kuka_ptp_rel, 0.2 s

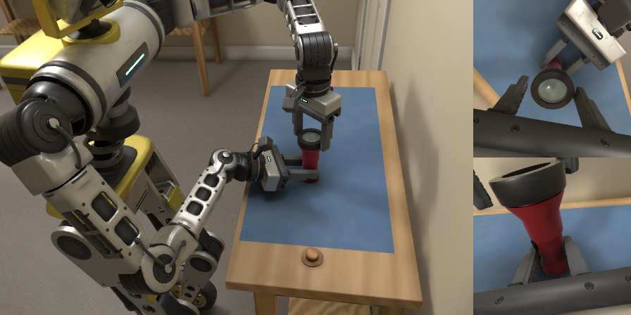R joints 29 9 -82 98 -41 -59 -103, 422 124 30, 87 43 -26, 44 -90 0, 34. L joints 94 37 -98 106 92 -84 -56, 422 123 122, 0 0 -100, -82 57 0, 69. Torso joints 433. Base. Camera 519 -628 725, -26 71 -65, 96 27 -8

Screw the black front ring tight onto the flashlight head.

R: PTP_REL {A1 -0.01, A2 0.00, A3 -0.01, A4 -0.05, A5 -0.04, A6 0.03, A7 0.06}
R: GRIP(0.0)
L: PTP_REL {A1 0.17, A2 -0.08, A3 -0.33, A4 0.03, A5 -0.03, A6 0.20, A7 25.51}
